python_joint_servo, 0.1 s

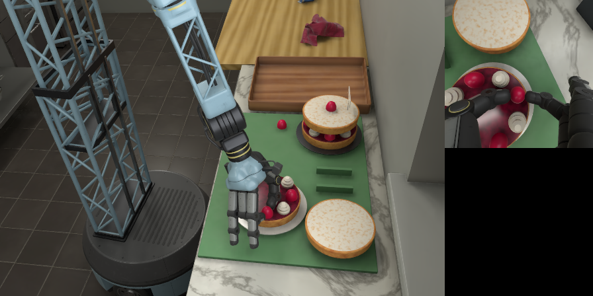R joints 48 77 13 98 11 -18 50, 635 -407 64, 38 -18 -91, -35 -94 4, 25, tips 0 -27 158, 30 104 172, 0 21 161, -30 108 170. Torso joints 905. Camera 791 -1129 955, -25 70 -67, 96 26 -8
arm.servo_j([0.841, 1.338, 0.225, 1.708, 0.199, -0.310, 0.880])
arm.gripper.move(0.025)
arm.move_thumb(0.000, -0.027, 0.158)
arm.move_index(0.030, 0.104, 0.172)
arm.move_middle(0.000, 0.021, 0.161)
arm.move_ring(-0.030, 0.108, 0.170)
torso.move(0.905)

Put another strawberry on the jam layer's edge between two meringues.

arm.servo_j([0.838, 1.325, 0.224, 1.716, 0.204, -0.306, 0.881])
arm.gripper.move(0.038)
arm.move_thumb(0.000, -0.035, 0.159)
arm.move_index(0.030, 0.111, 0.167)
arm.move_middle(0.000, 0.030, 0.160)
arm.move_ring(-0.030, 0.114, 0.166)
